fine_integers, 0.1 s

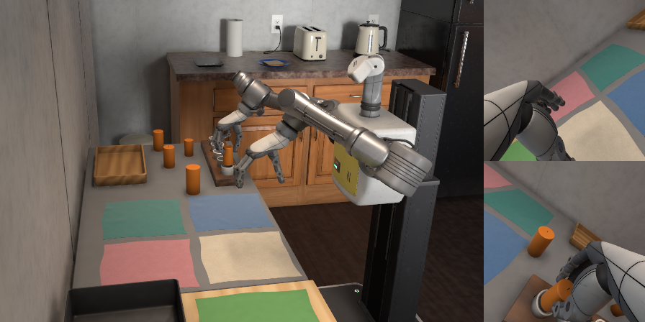R 485 -236 126, 0 0 -100, 100 -5 0, 30, tips 15 26 134, 26 70 136, 7 73 135, -12 47 60. L 493 260 223, 0 0 -100, -100 0 0, 104, tips 9 10 133, 25 -112 135, 7 -113 135, -11 -113 131. Base. Camera 862 1627 853, -21 -90 -38, -98 22 3
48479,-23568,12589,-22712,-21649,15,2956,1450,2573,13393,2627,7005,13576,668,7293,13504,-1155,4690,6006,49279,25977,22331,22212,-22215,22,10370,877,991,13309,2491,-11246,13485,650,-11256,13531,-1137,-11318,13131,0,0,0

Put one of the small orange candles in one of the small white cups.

48537,-23655,12512,-22714,-21644,20,1503,1510,4051,13033,2452,6262,13361,642,6644,13300,-1158,4697,6008,49260,25976,22345,22215,-22216,23,10370,877,991,13309,2492,-11246,13485,650,-11256,13531,-1137,-11318,13131,-6,-1,-3
